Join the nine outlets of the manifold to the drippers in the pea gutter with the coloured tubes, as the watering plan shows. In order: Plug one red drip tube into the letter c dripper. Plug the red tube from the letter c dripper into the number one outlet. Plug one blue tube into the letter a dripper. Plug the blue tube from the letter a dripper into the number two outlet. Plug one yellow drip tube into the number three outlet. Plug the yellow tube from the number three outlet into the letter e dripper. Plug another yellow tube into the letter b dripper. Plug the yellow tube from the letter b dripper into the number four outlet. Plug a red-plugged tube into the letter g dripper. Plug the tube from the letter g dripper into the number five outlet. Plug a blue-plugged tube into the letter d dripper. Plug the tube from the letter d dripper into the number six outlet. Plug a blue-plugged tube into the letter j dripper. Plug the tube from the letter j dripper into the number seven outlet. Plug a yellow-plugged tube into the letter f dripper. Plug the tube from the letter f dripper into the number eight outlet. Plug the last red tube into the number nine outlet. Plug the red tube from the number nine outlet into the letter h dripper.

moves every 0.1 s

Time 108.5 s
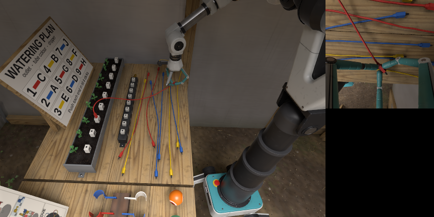C549 R516696459500600500550500587011t500489665i513506667m490505665e584572486

Re520526494
R500498497499501503500e521518496
R497496492495502509500e521504500
R493493486491504516500e523489505
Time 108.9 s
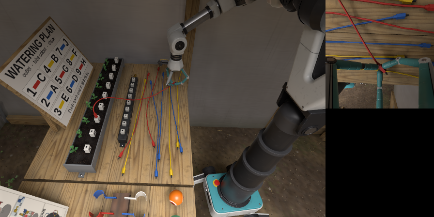C549 R515696458495600497551505586011t500489665i513507666m491505665e590578485

R488490478486506523500e528482507
R483487471483508528500e535489504
R479483464481509531500e544506497
R475480458480510531500
